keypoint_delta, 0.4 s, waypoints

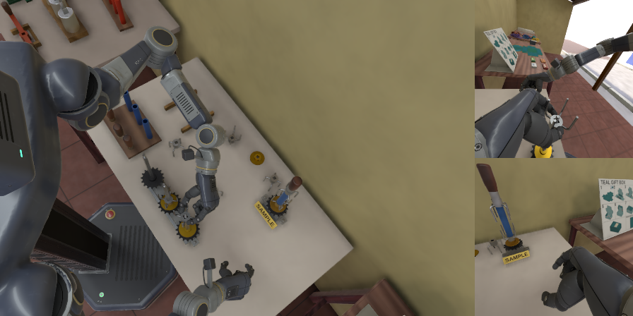R 109 1073 95, 6 83 55, 99 0 -11, 32, tips 15 14 124, 15 79 126, 7 44 75, -10 40 67, -21 39 60. L -45 957 217, -59 65 -48, -62 1 78, 12, tips 16 -28 124, 16 -64 125, 7 -45 62, -10 -43 56, -22 -41 51. Base. Camera 1946, 9 92 38, 99 -10 0

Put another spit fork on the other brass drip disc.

R500500500496500501505500499t500500500i500500500m500500499r500500500l500500500 L500585500508500491493501509t503480494i503519493m500500500r500500500l501500500 B500500500
